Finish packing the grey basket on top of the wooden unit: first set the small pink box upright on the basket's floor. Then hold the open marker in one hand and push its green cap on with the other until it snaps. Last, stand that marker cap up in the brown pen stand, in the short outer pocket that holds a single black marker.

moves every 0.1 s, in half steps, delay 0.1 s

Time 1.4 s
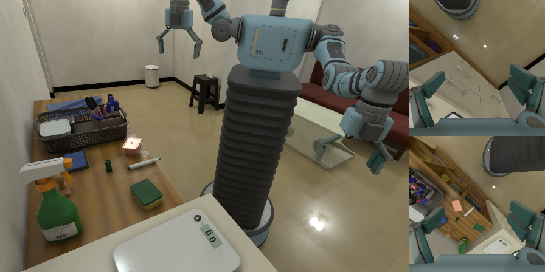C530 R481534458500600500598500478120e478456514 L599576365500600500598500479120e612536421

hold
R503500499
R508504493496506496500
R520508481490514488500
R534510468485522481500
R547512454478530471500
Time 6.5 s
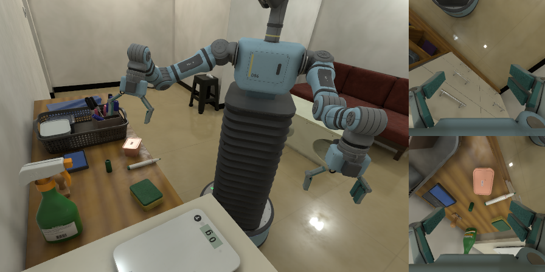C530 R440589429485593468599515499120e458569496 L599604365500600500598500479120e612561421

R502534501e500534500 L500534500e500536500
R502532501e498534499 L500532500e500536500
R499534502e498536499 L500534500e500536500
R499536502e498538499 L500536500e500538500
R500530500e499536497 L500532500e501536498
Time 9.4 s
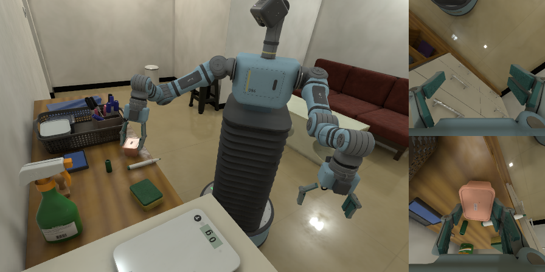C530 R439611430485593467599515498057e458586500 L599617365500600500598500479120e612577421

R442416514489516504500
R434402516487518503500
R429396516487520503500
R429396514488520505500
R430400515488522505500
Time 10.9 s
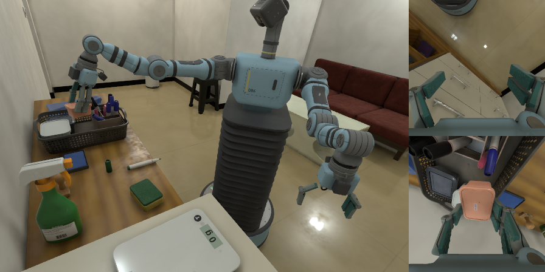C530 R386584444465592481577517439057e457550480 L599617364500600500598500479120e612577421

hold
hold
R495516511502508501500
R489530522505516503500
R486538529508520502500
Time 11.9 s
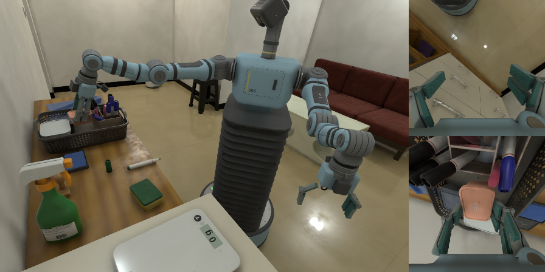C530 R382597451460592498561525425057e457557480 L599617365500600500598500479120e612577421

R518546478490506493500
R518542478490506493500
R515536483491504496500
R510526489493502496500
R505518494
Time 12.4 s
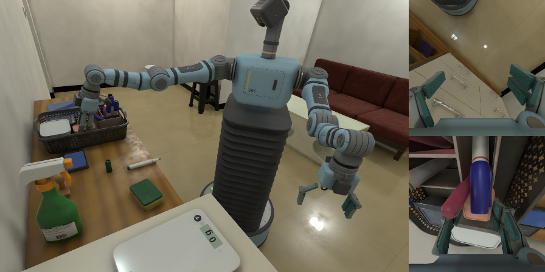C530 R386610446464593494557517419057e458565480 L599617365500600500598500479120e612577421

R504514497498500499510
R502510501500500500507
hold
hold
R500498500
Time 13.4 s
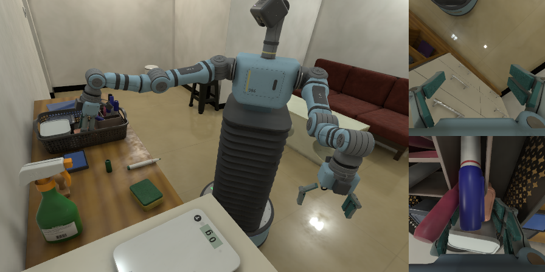C530 R386612445465593493557515419065e458565480 L599617365500600500598500479120e612577421

R530418470499502493500
R553432446498502490500
R575458430499502488478
R588484421499502484500
R594504419501502480500
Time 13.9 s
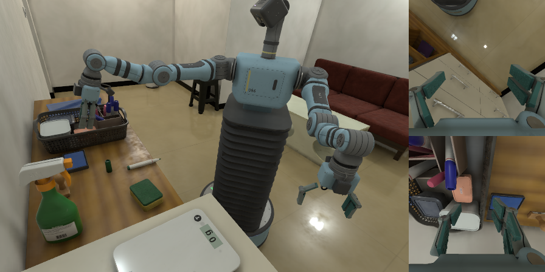C530 R397594434471595491556509418062e462556472 L599617365500600500598500479120e612577421

R599514422499502479500
R602520430499502479500
R605530436501502480500
R608536444501500480500
R603540455500500482500
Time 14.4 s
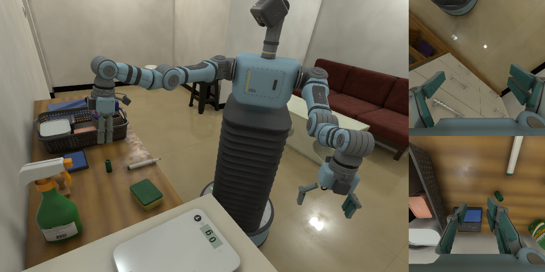C530 R426599412489599492554500416043e473560459 L599617365500600500598500479120e612577421

R596540465502500483500
R571530477501500485500
R549522486
R526512493501500494500
hold
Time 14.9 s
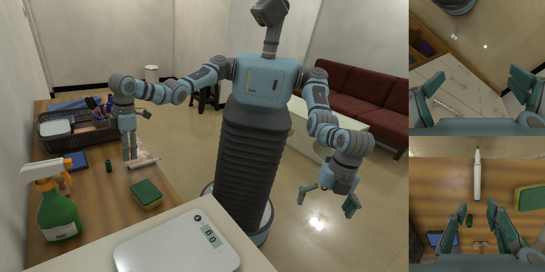C530 R446607405499600493554494416043e478569456 L599617365500600500598500479120e612577421

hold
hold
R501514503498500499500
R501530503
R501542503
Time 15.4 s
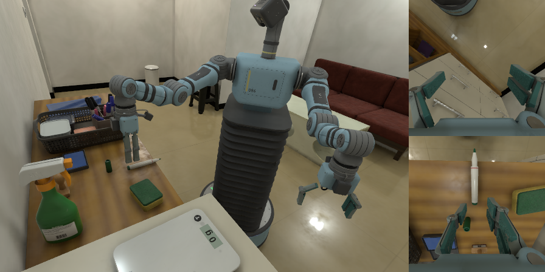C530 R446610405501600492554493416043e478571457 L600617365500600500598500479120e612577421

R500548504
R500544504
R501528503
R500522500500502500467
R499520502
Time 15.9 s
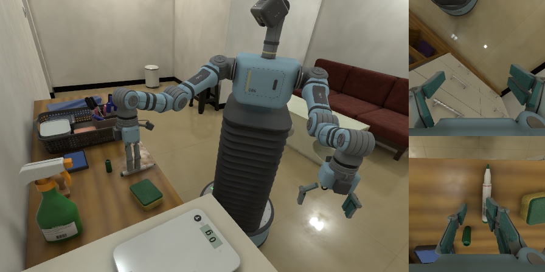C530 R447618405501600491554492416042e478576458 L600617365500600500598500479120e612577421

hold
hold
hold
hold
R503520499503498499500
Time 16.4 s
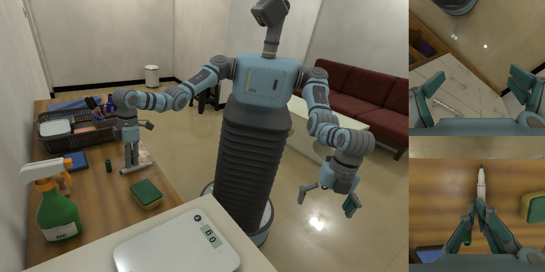C530 R446618406500600491553492416007e478577459 L600617365500600500598500479120e612577421

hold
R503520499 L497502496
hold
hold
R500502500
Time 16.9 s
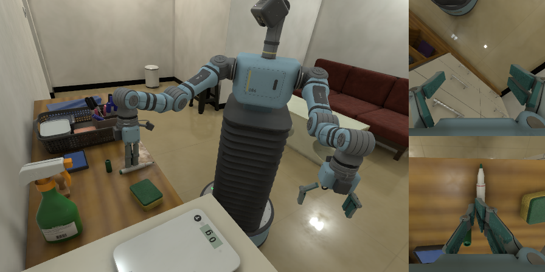C530 R446618405500600490554491416007e478577459 L600617365500600500598500479120e612577421

R499488497504500500532
R492474485502498510500
R487468476499496520500
R485472472500496522500
R486480475499498520500
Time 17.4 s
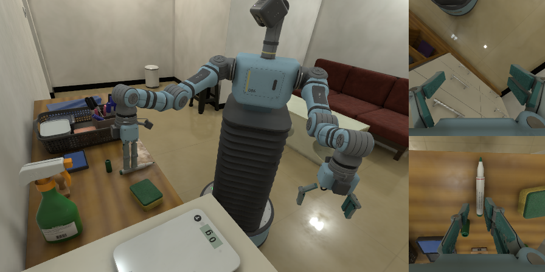C530 R444613402492599491556497417042e481571455 L599617365500600500598500479120e612577421

R491490487498498513500
R496498496
R498500499
R500498500
hold
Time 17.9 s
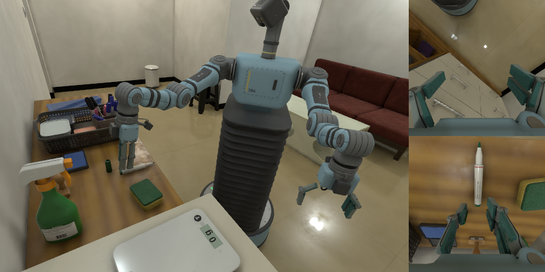C530 R442611399485598491556501417042e482570454 L599617365500600500598500479120e612577421

hold
R502518501500502500500
R503536499
R503540499497502501500
R503534499
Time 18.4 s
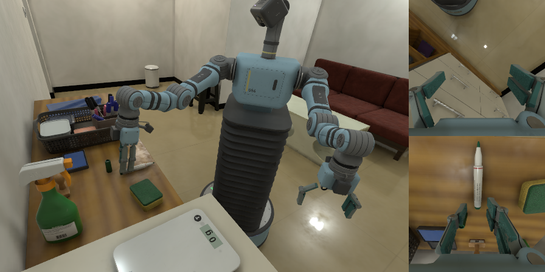C530 R443615399485598491556501417042e482572454 L599617365500600500598500479120e612577421

R500520500
hold
hold
R500500500500500500468
R500500500
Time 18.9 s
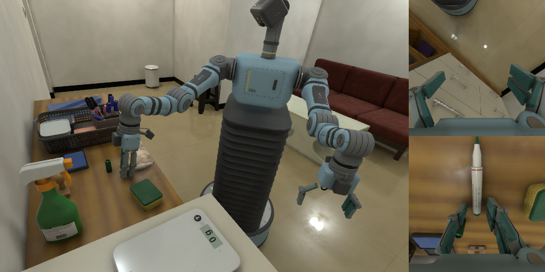C530 R443620399485598490555500417042e482576455 L599617365500600500598500479120e612577421

hold
hold
hold
hold
R502500501500500500493
hold
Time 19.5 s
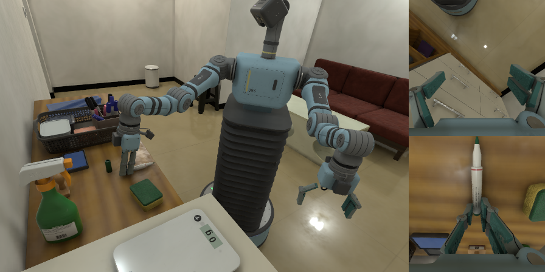C530 R443620399485598490555500417015e482576455 L599617365500600500598500479120e612577421

hold
hold
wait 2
R516490499492498498500 L484504505503504508460
R537478498484494497500 L466508510507508517460
R562474497477488493500 L445514517514512527460
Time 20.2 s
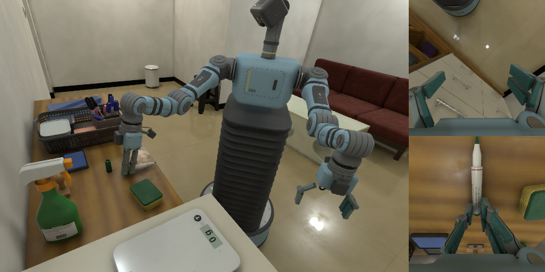C530 R447617398485598484557495418015e482582458 L596618365494600503597506476111e612576421

R587474496470484488500 L424516527517516537460
R605486496470482485500 L413516537518518545460
R615498497472480484500 L409516544517520546477
R620508501477480484500 L411516554517520546500
R618514505481482484500 L414514560516520548500
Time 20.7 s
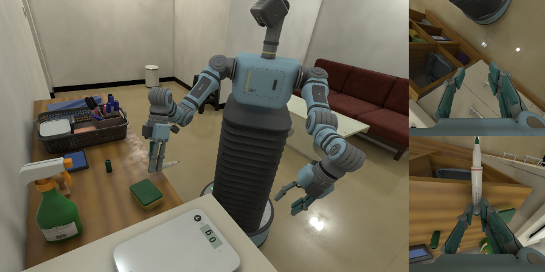C530 R475614398498590457567469433015e487601468 L573623376460589523581546464050e610577421

R614522509485482486500 L419510565515520547500
R615530512485482486500 L418508571513518546500
R611534515486484484500 L423506571511516546500
R607536517486484484500 L423508571512516548500
R598536517487486487500 L431508564512514544500
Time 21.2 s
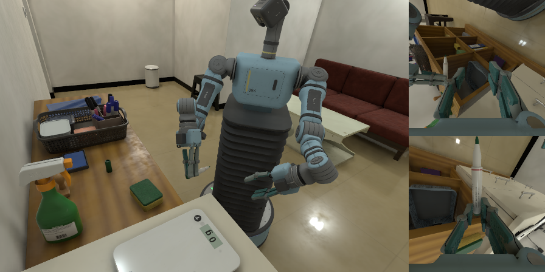C530 R504622401515582445571452449015e502616477 L551626395433562541548578460050e607591429

R590534516488486488500 L439506557509512540500
R568526511492490489500 L455504540506508529500
R545518509495494493500 L472502526504504520500
R522510504497496496500 L487502513502502510500
hold
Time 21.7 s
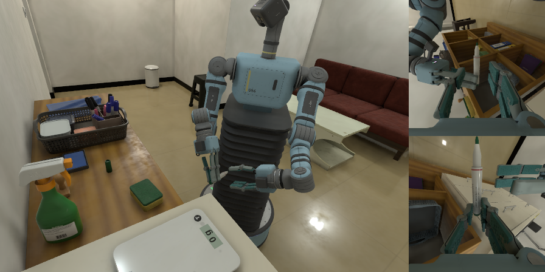C530 R520628404525576440571444458015e515622484 L540627405424543549526589462050e604596433

R502500501
hold
L497500501
L487506509
L475512514
L465518521
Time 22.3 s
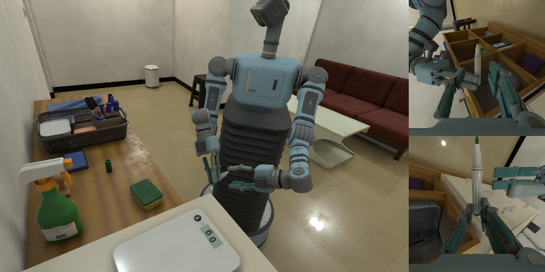C530 R520628404525576440571443458015e515622484 L539627405424543549525589462050e603596434

L462522523
L465520521
L475514514499500502500
L487506509
hold
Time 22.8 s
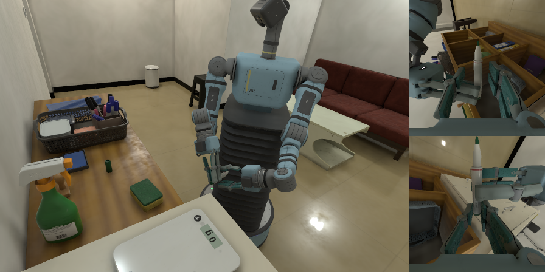C530 R520628404526576440571443458015e515622484 L529633411424542549524589462050e598597437

L501500498
L501500498500500500460
L500500500500500500460
L500500500500500500460
L500500500500500500469
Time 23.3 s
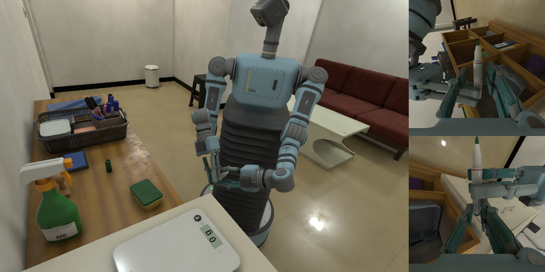C530 R520628404526576440571443458015e515622484 L529633411424542549525589462022e598597437

hold
hold
hold
hold
hold
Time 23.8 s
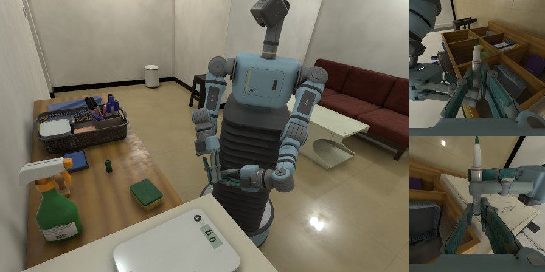C530 R520628404526576440571443458015e515622484 L529633411424542549525589462015e598597437

hold
R500502500500500500529
hold
hold
R500498500
hold
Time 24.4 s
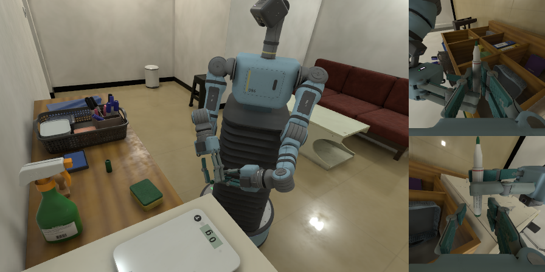C530 R520628404526576440571443458045e515622484 L529633411424542549524589462015e598597436

hold
R496490507
R490476520
R474464521501500503500
R449460513503500508500
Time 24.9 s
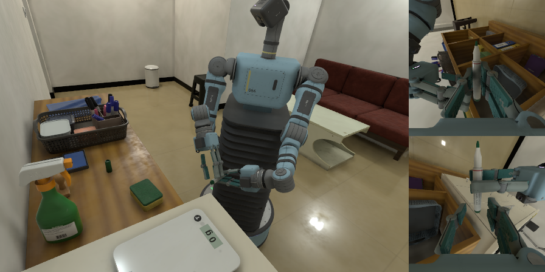C530 R517623407525576440571444458045e510622484 L529633411424542549524589462015e598597436

R421462501506500514500 L499500497504496496500
R398464490508502520500 L499500493513490491500
R384464483509502522500 L497500487522480486500
R384466483509502522500 L497500483532470480500
R383466484508504524500 L497500479541462476500
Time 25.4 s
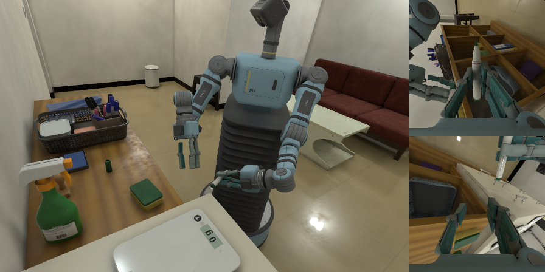C530 R494615405513583445578458454045e491612479 L529633409422542546536591477015e598597436

R380468485508504524500 L496502476544460475500
R379470487508504524500 L496502476544460475500
R378472489510504525500 L496502476545460473500
R377476491511504523500 L496502476546460474500
R377480493511502523500 L497500474546458474500
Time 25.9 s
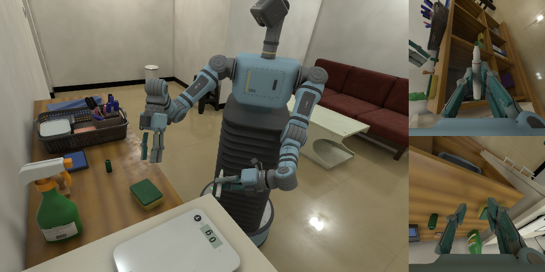C530 R458606401493589455584480449045e475593472 L528633402418547533557574536015e599599438

R378486493511502523500 L499500475545458471500
R386490495510504521500 L498500477545460473500
R408494497509504518500 L496502476544462475500
R434496499506502514500 L498502477541464476500
R461498498504500511500 L499500479533468478500
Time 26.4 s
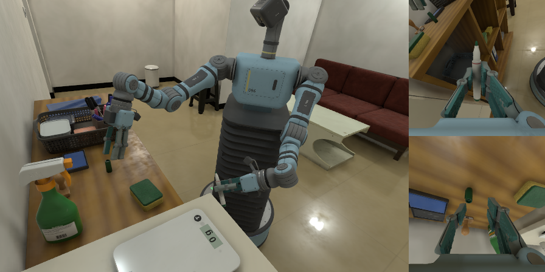C530 R430604400481591464585497447045e472579466 L527634395420555524548534581015e597595436

R485498499 L500500487524478483500
L501500494513486491500
hold
hold
hold
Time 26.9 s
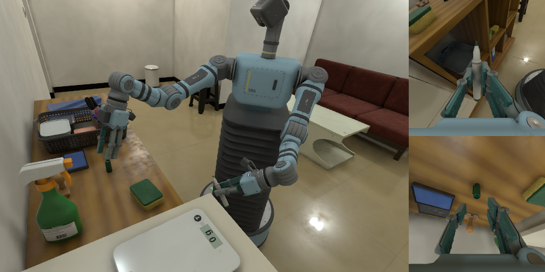C530 R428604400478591464585500447045e472578465 L527634393422559522541521589015e597594435

R500514500
R500530500499502502500
R499544502
R499550502
R501542503
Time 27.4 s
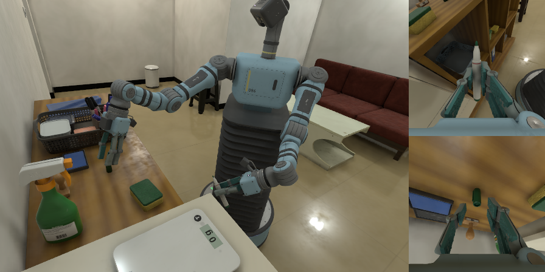C530 R428611400477590464584500446045e472582467 L527634393422559522541521589015e597594435

R502530501
R500514500
hold
hold
R502498501500502500460
R502500501500502500460 L500498500501500498500
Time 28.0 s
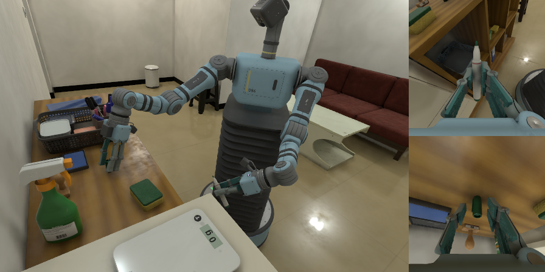C530 R428617400477590464584500446044e473585468 L527634393422559522541521589015e597594435

R500500500500500500460
R500500500500498500471 L500500500
hold
hold
hold
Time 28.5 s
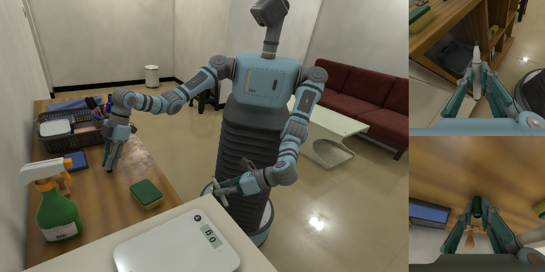C530 R428617400477590464584500446019e473585468 L527634393423560522541520589015e596594435

hold
R500496500 L500498500
R500490500e500490500 L500490500e501490498
R499482502e500482500 L500480500e501480498
R501472503e500472500 L502472501e501470498
R502462501e500464500 L502464501e500462500
R502454501e501456498 L502454501e500458500
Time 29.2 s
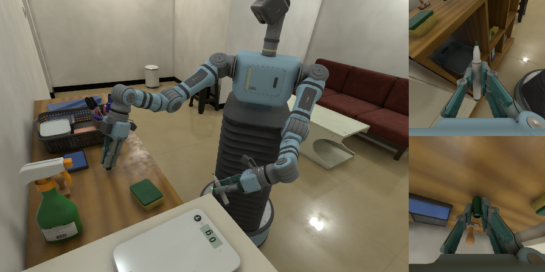C530 R428613400477590464584500446019e472581468 L527630393423560522541520589015e596590435

R502448501e499454497 L499448502e499458502
R500450500e501454498 L499450502e500458500
R500454500e501456498 L502454501e500458500
R500458500e501458498 L502460501e503460499
R500458500e501458498 L500460500e501458498
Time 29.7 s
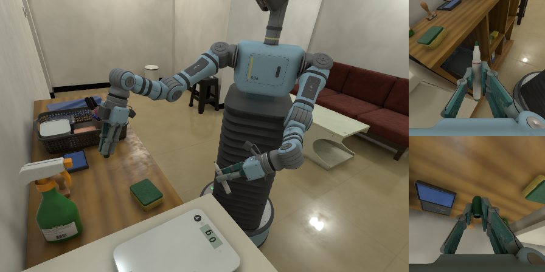C530 R428598400477590464584500446019e472567468 L527615393423560522541520589015e596576435

R500458500e501458498 L500458500e500458500
R500460500e500460500 L502460501e500460500
R500460500e500460500 L501460503e500460500
R502458501e501458498 L499458502e500458500
R502460501e500460500 L500460500e501456498
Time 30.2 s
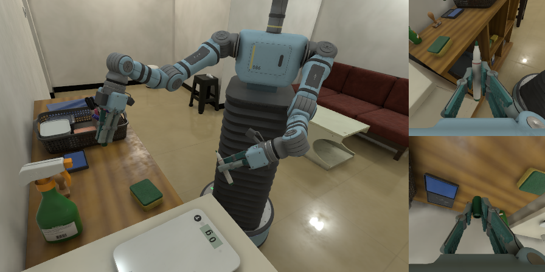C530 R428587400477590464584500446019e472555468 L527604393423560522541520589015e596565435

R500458500e501458498 L500458500e501458498
R500460500e501460498 L502460501e500460500
R502460501e500460500 L502460501e500460500
R502458501e500460500 L500458500e501456498
R500456500e501458498 L500456500e501456498
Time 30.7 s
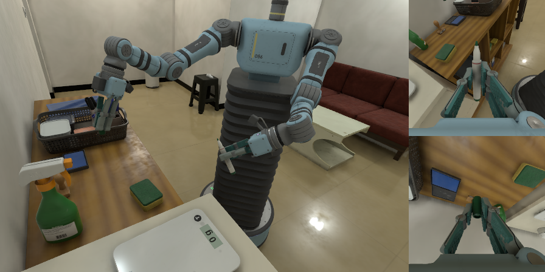C530 R428575400477590464584500446019e472544468 L527593393423560522541520589015e596553435

R500458500e501458498 L500458500e500458500
R500460500e500460500 L500460500e500460500
R500460500e500460500 L502460501e500460500
R500460500e500460500 L502460501e502460501
R502462501e502462501 L500462500e501458498
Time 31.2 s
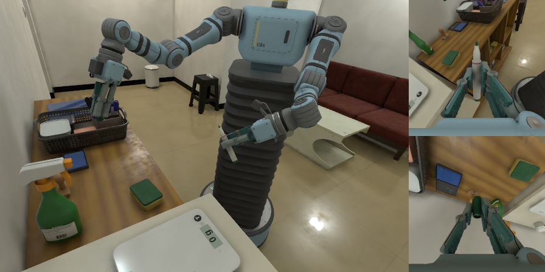C530 R428565400477590464584500446019e472535468 L527582393423560522541520589015e596544435

R502466501e502464501 L500466500e501458498
R500472500e502464501 L502472501e501458498
R499482502e502476501 L502482501e503472499
L500492500e500488500
hold
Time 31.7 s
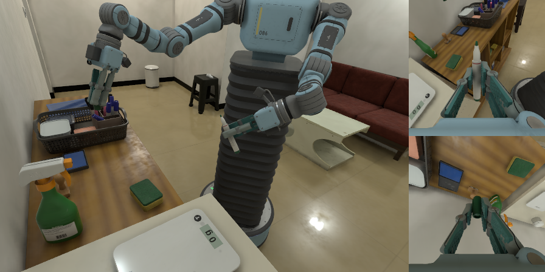C530 R428557400477590464584500446019e472525469 L527574393423559522541520589015e597533435

R500498500
hold
hold
R524496501497502496500
R551494501493502492500
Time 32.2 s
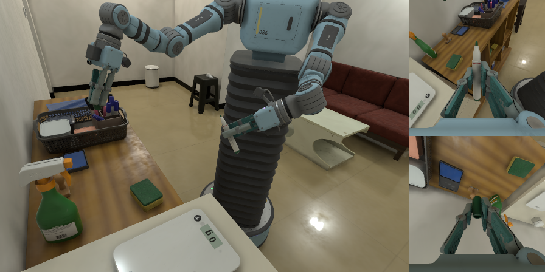C530 R428557400477590464584500446019e473527469 L527574393423560522541520589015e596534435

R582494500489502486500
R606494501488504479500
R622494502486504475500
R628494503485502472500
R628494503485502472500
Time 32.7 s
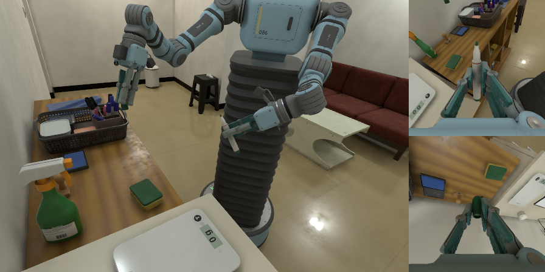C530 R454555401488588453580481444019e477539476 L527574393423560522541520589015e596534435

R630496504485502472500
R629496506484502474500
R630496508484502474500
R623496509486502475500
R620496510486502475500
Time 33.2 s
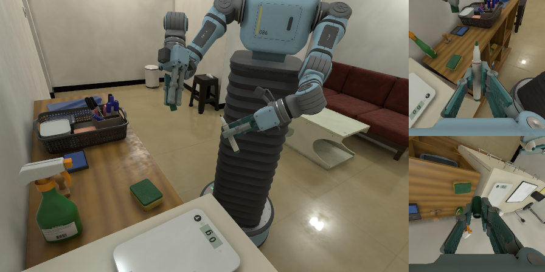C530 R489554402504580440571455446019e491552479 L527574393423560522541520589015e596534435

R602498506488500479500
R584502501489500481500
R563504500492500485500
R547502499493500488500
R525502499496500494500
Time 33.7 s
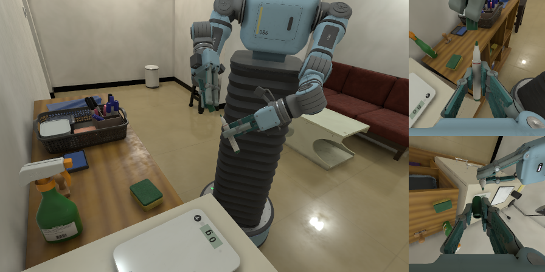C530 R512554403516571432562439450019e509560481 L527574393423560522541520589015e596534435

R509500500
hold
R500500500
R501502498
R509514495499500497500
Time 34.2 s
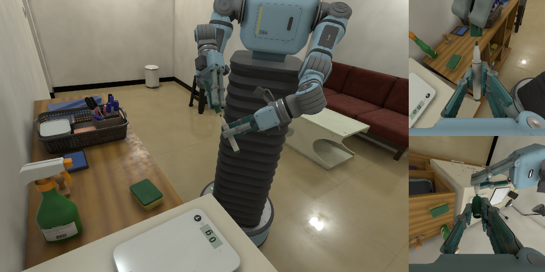C530 R514555403517570431561437451019e510560481 L527574393423560522541520589015e596534435

R516526490496500496500
R520530486
R520528486
R520524487500500500500
R516520490
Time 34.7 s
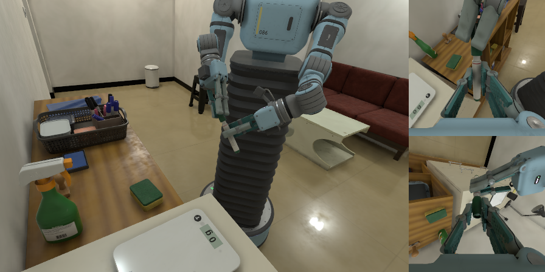C530 R518562400519569430559435452019e518563484 L527574393423560522541520589015e597534435

R513518491
R513520491
R511518492
hold
hold
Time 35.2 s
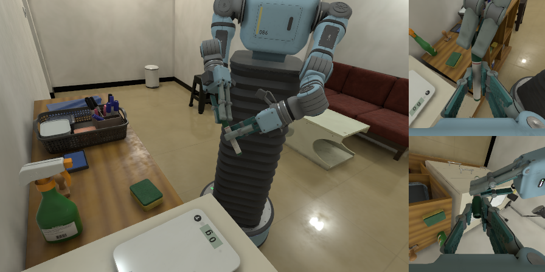C530 R520564399518569430559435452018e520563484 L529576392423561521540520589015e597534435

R504506497
R497498501
R494492504
R493490505
hold
